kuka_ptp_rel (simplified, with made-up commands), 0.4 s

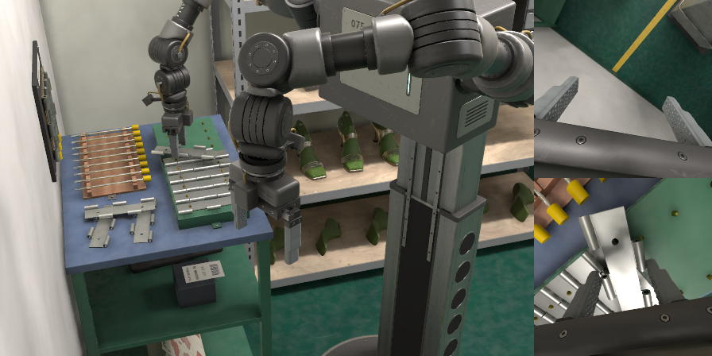R joints 59 94 -109 99 -40 -5 -36, 217 -642 73, 0 0 -100, -78 -62 0, 60. L joints 121 14 -123 79 -72 35 151, 601 185 414, 0 0 -100, 0 100 0, 110. Torso joints 882. Base. Camera 1184 882 1105, -54 -64 -54, -75 66 -2

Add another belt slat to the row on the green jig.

R: PTP_REL {A1 0.94, A2 2.03, A3 -5.64, A4 -2.49, A5 4.58, A6 2.71, A7 -23.12}
R: GRIP(47.5)
L: PTP_REL {A1 -0.09, A2 -0.08, A3 -0.08, A4 -0.26, A5 -0.01, A6 0.07, A7 -0.18}
